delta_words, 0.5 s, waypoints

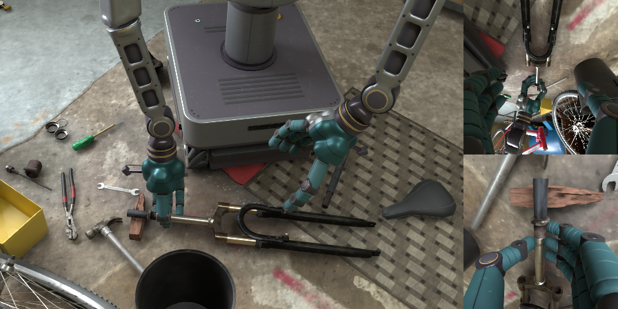R -111 1351 881, 5 97 -25, 2 25 97, 19, tips 0 -26 231, 37 21 234, 0 21 234, -37 21 234. L 232 1077 856, -47 88 -1, 1 0 -100, 175, tips 0 103 232, 37 -101 235, 0 -101 234, -37 -101 235. Camera 1402, 5 76 65, 100 -7 0

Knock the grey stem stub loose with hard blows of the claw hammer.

R up 1 tipaway 0 open 8t500496500i500504500m500504500r500504500 L right 0 open 1t500500500i500500500m500500500r500500500
